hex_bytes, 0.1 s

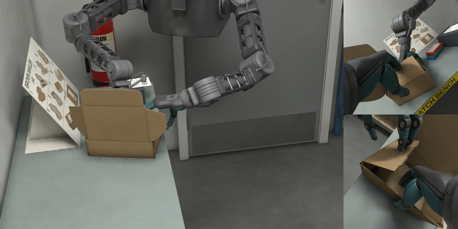R -211 1052 1679, 1 97 23, -3 23 -97, 53, tips 14 13 124, 21 81 125, 4 81 125, -13 82 122. L -105 976 1614, -42 90 6, 89 43 -13, 66, tips 15 -7 124, 21 -87 126, 4 -88 125, -13 -88 122. Base. Camera 1897, -3 51 86, 100 5 0

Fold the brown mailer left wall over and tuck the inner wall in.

8008008008008008005968008008008008008008008008008008008007EA7FB8397E58067FE5457FF7DF80080081C8018008227FF800819801800800800
